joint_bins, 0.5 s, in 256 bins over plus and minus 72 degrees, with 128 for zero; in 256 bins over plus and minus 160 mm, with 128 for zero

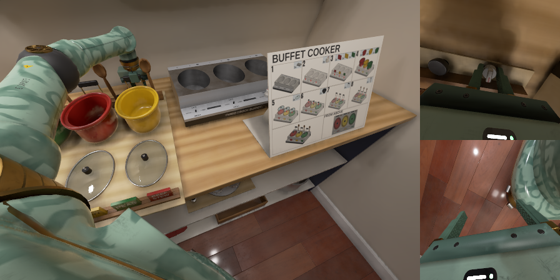R joints 31 32 -123 57 -141 21 -110, 83 -323 363, -26 0 -97, -1 100 0, 110. L joints 104 59 -103 41 130 -99 59, 548 612 872, 0 1 -100, 72 -69 -1, 29. Torso joints 235. Base. Head 30 50. Camera 178 39 1264, 56 32 -77, 50 -87 0

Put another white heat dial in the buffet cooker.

128 128 128 128 128 128 128 255 134 129 129 129 129 119 133 3 128 128 128 128 128 128
